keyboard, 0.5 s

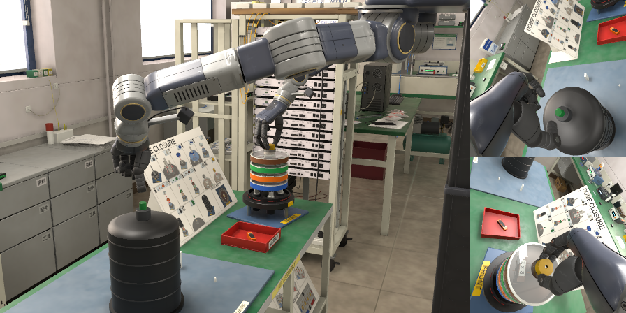R 114 366 1590, 0 100 0, -84 0 -54, 23, tips 13 26 124, 25 63 126, 7 65 125, -10 43 56, -22 42 51. L -197 333 1019, 0 100 0, 24 0 -97, 30, tips 16 -16 107, 16 -78 107, 7 -44 74, -10 -40 66, -21 -39 59. Base. Camera 611, 0 25 97, 100 0 0

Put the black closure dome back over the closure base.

R> d1 f1 s2 e16 x15 thumb 2 0 0
